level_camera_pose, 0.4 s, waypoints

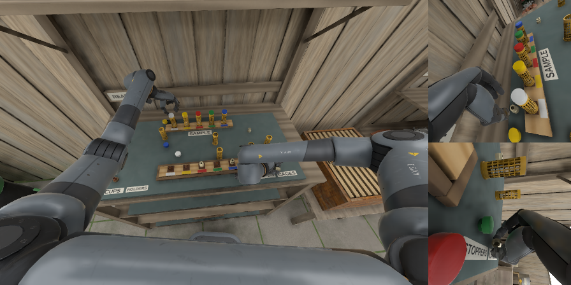R 282 582 293, 73 67 -12, 30 -16 94, 4, tips 17 31 124, 25 60 125, 6 44 66, -13 42 58. L -232 519 607, 1 100 -1, -80 0 -60, 30, tips 17 -24 123, 26 -70 124, 6 -70 125, -13 -40 67. Base. Head 3 53. Camera 621, 0 80 60, 100 0 0
R570645323573567488530484594004t500500500i500500500m500500500r500500500 L442630402501600499420500440030t500500500i500500500m500500500r500500500 B500500500 E500500

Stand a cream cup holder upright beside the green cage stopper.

R570646323573567488530484594000t502508498i500493498 L442630402500600499420500440030m500499500 E501500
